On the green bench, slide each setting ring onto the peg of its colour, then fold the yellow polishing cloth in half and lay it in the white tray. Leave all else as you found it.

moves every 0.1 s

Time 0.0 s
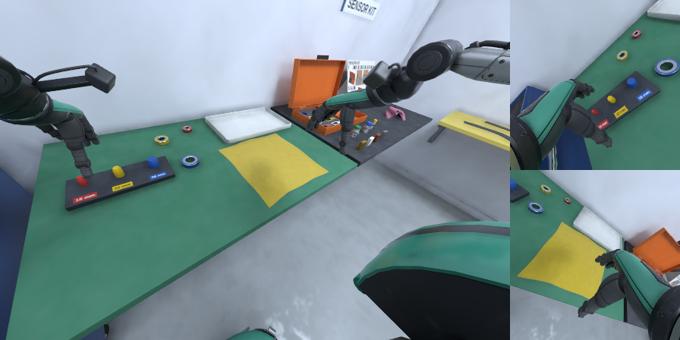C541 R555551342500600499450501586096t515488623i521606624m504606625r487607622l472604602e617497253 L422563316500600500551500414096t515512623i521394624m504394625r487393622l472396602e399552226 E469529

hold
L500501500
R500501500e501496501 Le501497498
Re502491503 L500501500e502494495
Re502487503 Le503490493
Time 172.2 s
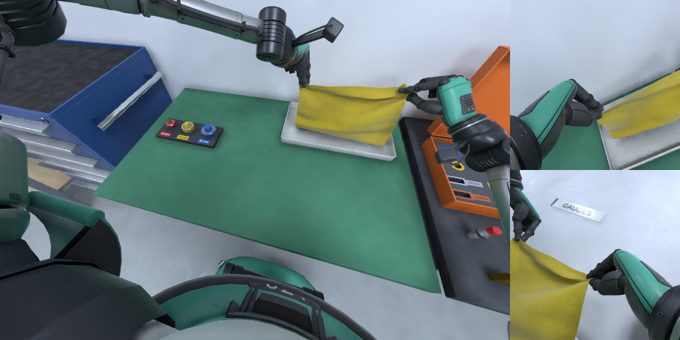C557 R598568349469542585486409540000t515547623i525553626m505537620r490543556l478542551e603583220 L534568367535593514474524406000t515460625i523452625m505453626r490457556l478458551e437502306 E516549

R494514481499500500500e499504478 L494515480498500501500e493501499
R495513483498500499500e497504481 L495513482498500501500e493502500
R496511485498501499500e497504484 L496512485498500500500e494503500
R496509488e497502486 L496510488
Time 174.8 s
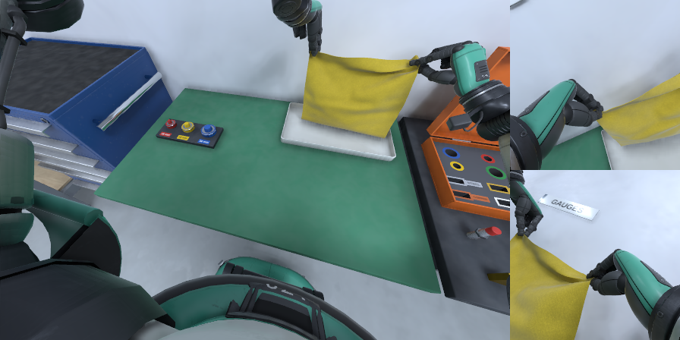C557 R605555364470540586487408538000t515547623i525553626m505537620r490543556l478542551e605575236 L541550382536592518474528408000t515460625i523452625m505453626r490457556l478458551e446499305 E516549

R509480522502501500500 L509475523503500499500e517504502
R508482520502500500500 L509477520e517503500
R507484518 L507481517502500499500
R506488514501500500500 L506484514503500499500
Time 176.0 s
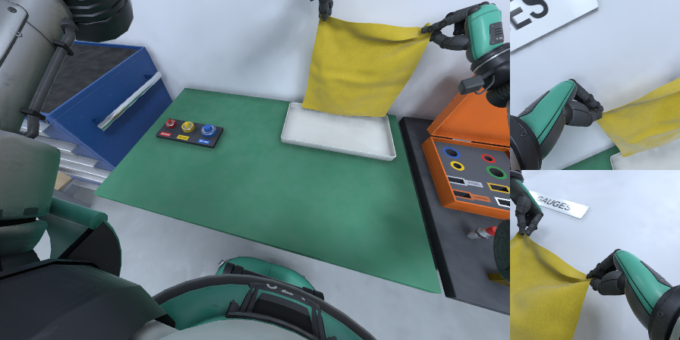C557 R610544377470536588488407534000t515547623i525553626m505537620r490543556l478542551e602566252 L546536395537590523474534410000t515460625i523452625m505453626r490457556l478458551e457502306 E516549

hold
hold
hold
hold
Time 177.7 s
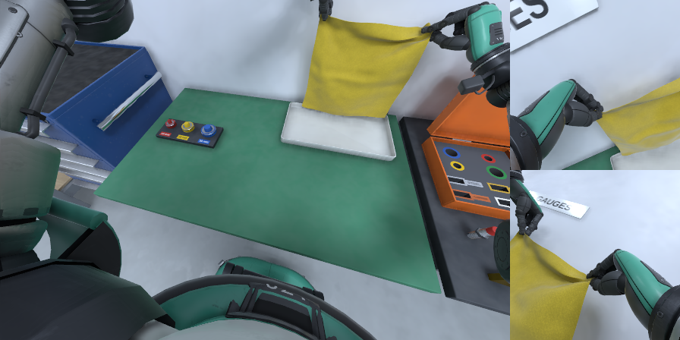C557 R610544377470536588488407534000t515547623i525553626m505537620r490543556l478542551e602566252 L546536395537590523474534409000t515460625i523452625m505453626r490457556l478458551e457502306 E516549

R498503501 L496501499
R495506503499500500500 L492502498
R493510503 L490505496499500500500
R493512500 L490508493498500500500
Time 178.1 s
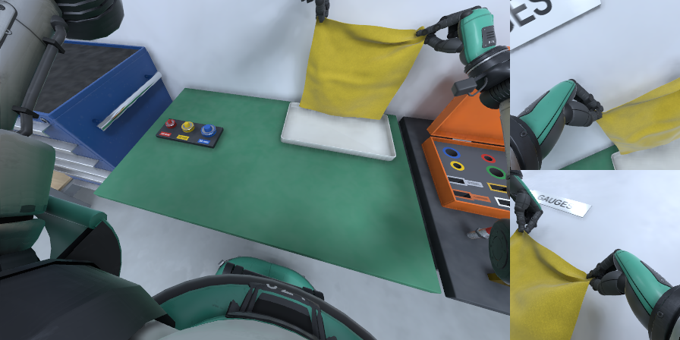C557 R609546378470537588488407535000t515547623i525553626m505537620r490543556l478542551e601566252 L544536395537590523474534410000t515460625i523452625m505453626r490457556l478458551e454501306 E516549

R494515494499500499500 L491512489
R494516489e503511485 L493514486498500501500
R495518484499500500500 L494516483
R495519481499500500500 L495518481498500501500e488494497
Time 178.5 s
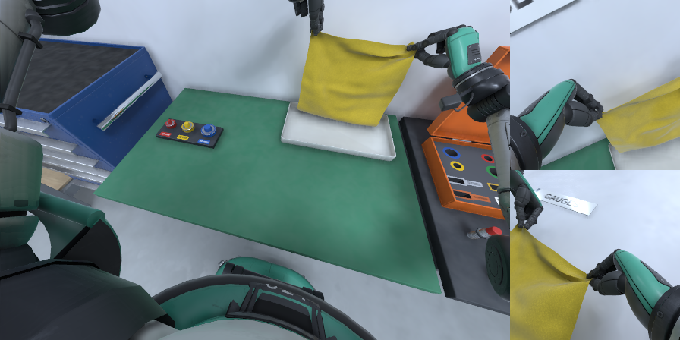C557 R606553375470538587487408536000t515547623i525553626m505537620r490543556l478542551e601571246 L541542389537591521474531409000t515460625i523452625m505453626r490457556l478458551e448499306 E516549

R494520480499500500500 L494520480498500501500e489494497
R495520480499500499500 L494520480498500501500
R495520480498500499500 L494520480497500501500
R495519480 L494519481
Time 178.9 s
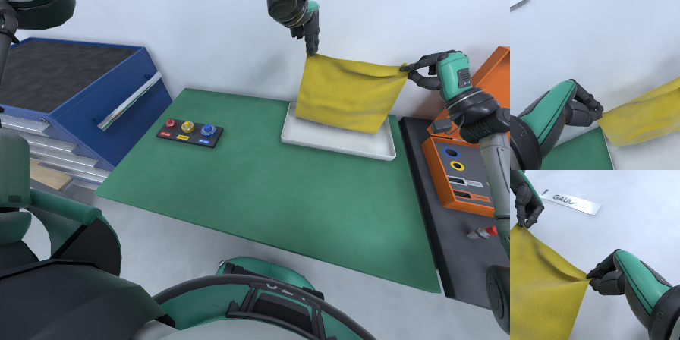C557 R604562367471540587487408538000t515547623i525553626m505537620r490543556l478542551e602578236 L539551381536592519474529408000t515460625i523452625m505453626r490457556l478458551e443498305 E516549

R495519479499500500500 L494519480498500500500
R494520479 L494519480498500501500e491500499
R494520480499499500500 L494519480498500501500e494499499
R494520480498499499500 L494519480498500501500
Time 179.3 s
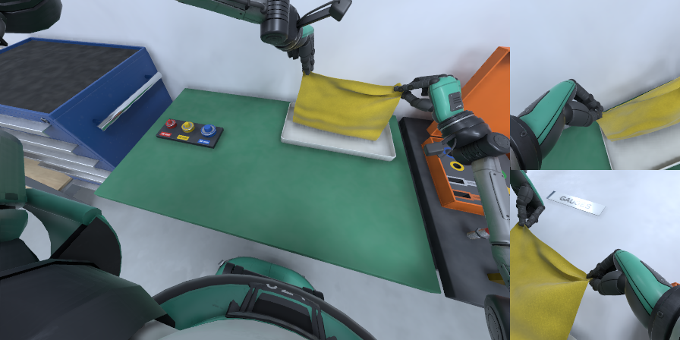C557 R601572357471542586487409540000t515547623i525553626m505537620r490543556l478542551e600584227 L536561371535592516474526407000t515460625i523452625m505453626r490457556l478458551e439498305 E516549

R495520480 L494519480497500501500
R495519480499500500500 L494519481
R495517482499500500500e496506481 L494518482498500500500
R495515484e498504483 L495516484498500500500
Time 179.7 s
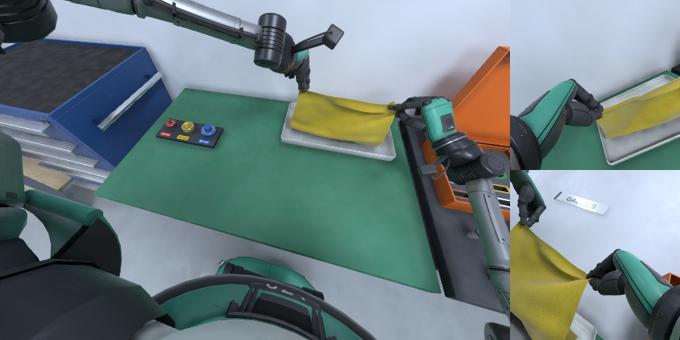C557 R598580348471544585486410541000t515547623i525553626m505537620r490543556l478542551e598587218 L534569363535593513474523406000t515460625i523452625m505453626r490457556l478458551e435501305 E516549

R496513486499500500500e497504486 L496513486498500501500
R497512488 L497511488
R498509491499500499500 L497508491499500501500
R498506493 L498507493
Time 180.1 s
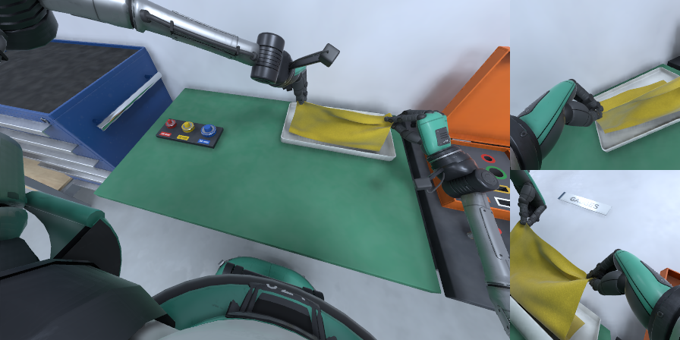C557 R597585343471545585486411543000t515547623i525553626m505537620r490543556l478542551e596589212 L532574358534593512474521406000t515460625i523452625m505453626r490457556l478458551e434503305 E516549

R499503496 L498504496
R500501498 L499501497499501500500
hold
hold
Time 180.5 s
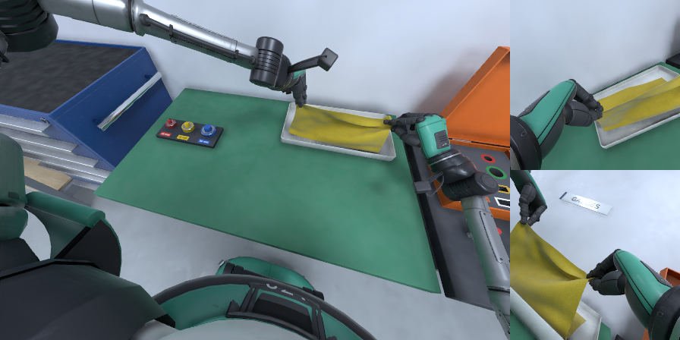C557 R597586342471545584485411543000t515547623i525553626m505537620r490543556l478542551e596589211 L532575356534594510474520406000t515460625i523452625m505453626r490457556l478458551e433503305 E516549

hold
hold
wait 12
R500502499498500500500 L501502503500499500500
R500505498497500499500 L502505507
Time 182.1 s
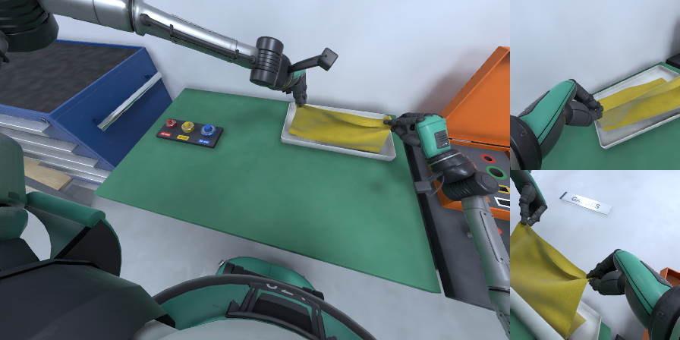C557 R597586342471546584485411543000t515547623i525553626m505537620r490543556l478542551e597589211 L532575357534594510474520406000t515460625i523451625m505453626r490457556l478458551e434503306 E516549

R500507497496500499500 L503508509499499501500
R500508498495501499500 L504509512
R500509500495501498500 L504511514500499501500
R501511503495500498500 L505513516500498501500e510514506
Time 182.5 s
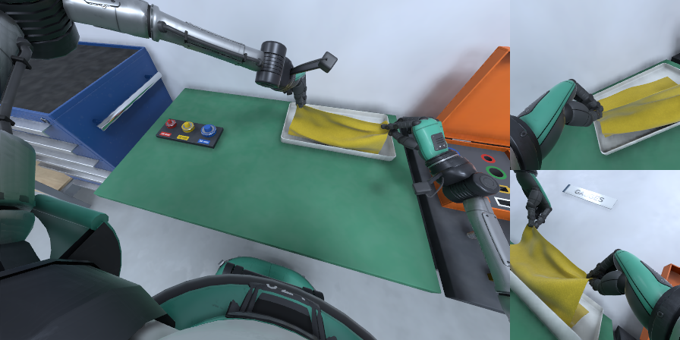C557 R597590341473552581484415550000t515547623i525553626m505537620r490543556l478542551e599587210 L534580362532594510475519405000t515460625i523452625m505453626r490457556l478458551e438506307 E516549

R502511506495500498500 L506515517499498501500e511517506
R503511510494501498500 L506517519e513514505
R504507512494501498500 L506515520500499500500e516511504
R503510512494501499500 L506518519499498501500
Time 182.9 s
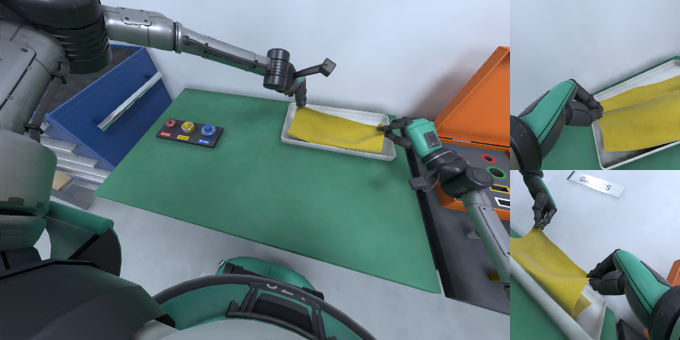C557 R598596345475560576482420557000t515547623i525553626m505537620r490543556l478542551e603584213 L536587370531595509477517404000t515460625i523452625m505453626r490457556l478458551e444512310 E516549

R504507513494501498500 L506516520499498501500
R503507513494500498500 L506516519500498501500
R503507513494501498500 L506516519500498501500
R504507513494501498500 L507516519
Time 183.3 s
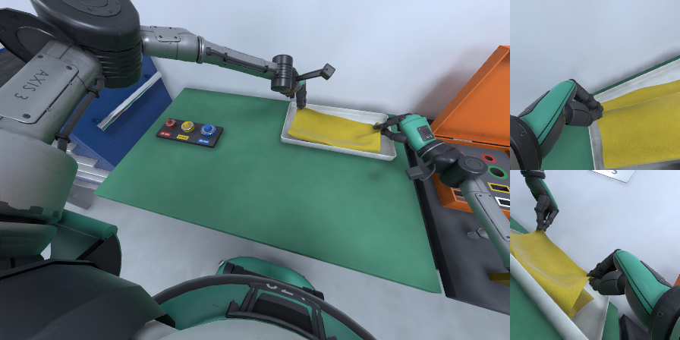C557 R599599349477566572481425563000t515547623i525553626m505537620r490543556l478542551e606580219 L539593377529595509479515403000t515460625i523452625m505453626r490457556l478458551e452518311 E516549

R504506513494501498500 L507517518499498500500
R503506513494501498500 L506517517e517524500
R503506512494500498500 L505516515500499501500e513527499
R502506510494500498500 L504515513500498501500e513525498
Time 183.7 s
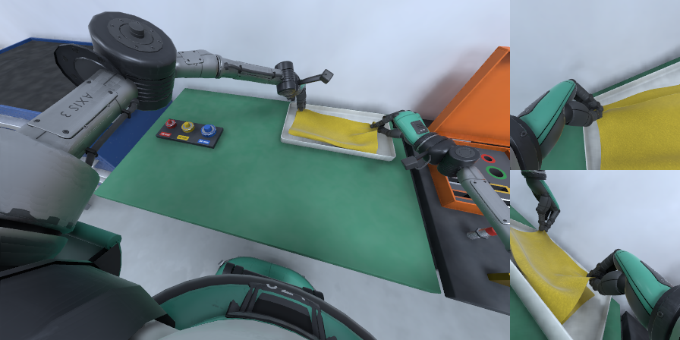C557 R601602355480573566479431570000t515547623i525553626m505537620r490543556l478542551e609575226 L541601385528596508481513403000t515460625i523452625m505453626r490457556l478458551e459529311 E516549

R502506507495501498500 L503514510e513519497
R502505505496501498500 L502511508500499501500
R500503503496500499500e506489506 L502508505500499501500
R500503502496500499500 L501507503
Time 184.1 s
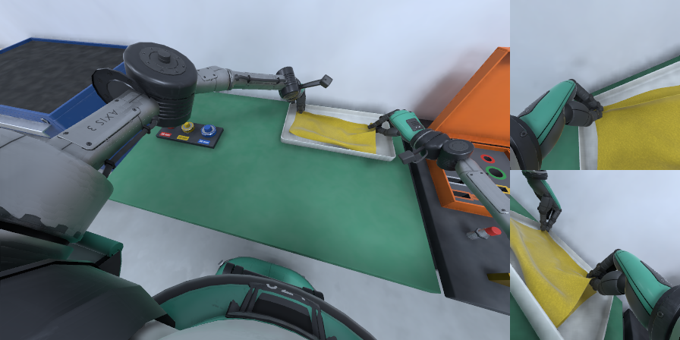C557 R602606358482578560478438575000t515547623i525553626m505537620r490543556l478542551e611572230 L543607389526596507482512402000t515460625i523452625m505453626r490457556l478458551e464535309 E516549

R501501501 L500503502500499500500
hold
hold
hold
R501500503 L501500501
